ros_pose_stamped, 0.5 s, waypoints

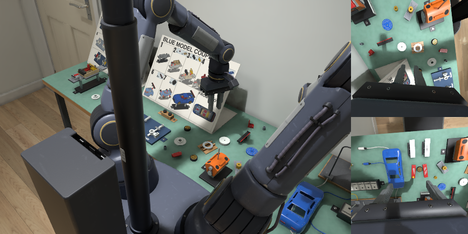R 413 -200 162, 0 0 -100, -1 100 0, 89. L 472 135 163, 0 0 -100, -90 43 0, 23. Base. Camera -291 -344 807, 59 52 -62, 66 -75 1
right_pose: {position: {x: 0.4126, y: -0.1995, z: 0.1617}, orientation: {x: -0.004, y: 1.000, z: 0.000, w: 0.000}}
right_gripper: {position: 0.0893}
left_pose: {position: {x: 0.4725, y: 0.1348, z: 0.1626}, orientation: {x: 0.533, y: -0.846, z: 0.000, w: 0.002}}
left_gripper: {position: 0.0227}
base: {forward: 0.0000, left: 0.0000, turn_left: 0.000}

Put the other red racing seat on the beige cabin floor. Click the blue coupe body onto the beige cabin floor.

right_pose: {position: {x: 0.4126, y: -0.1989, z: 0.1619}, orientation: {x: -0.009, y: 1.000, z: -0.001, w: -0.003}}
left_pose: {position: {x: 0.4732, y: 0.1357, z: 0.1628}, orientation: {x: 0.534, y: -0.846, z: 0.000, w: 0.002}}
base: {forward: -0.0008, left: -0.0653, turn_left: 0.000}
